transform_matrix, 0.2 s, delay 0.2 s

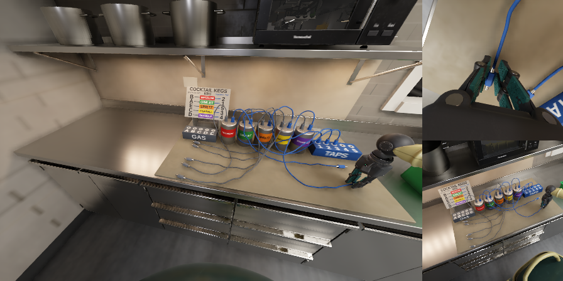R 640 -613 46, 2 0 -100, 96 28 2, 18. Base. Camera 138 10 603, 80 10 -60, 13 -99 0
matrix: -0.283 0.959 0.022 0.640 0.959 0.283 0.000 -0.613 -0.006 0.022 -1.000 0.046; gripper: 0.018
base: 0.000 0.000 0.000

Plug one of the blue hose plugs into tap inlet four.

matrix: -0.052 0.984 0.172 0.647 0.998 0.057 -0.026 -0.617 -0.035 0.171 -0.985 0.088; gripper: 0.000
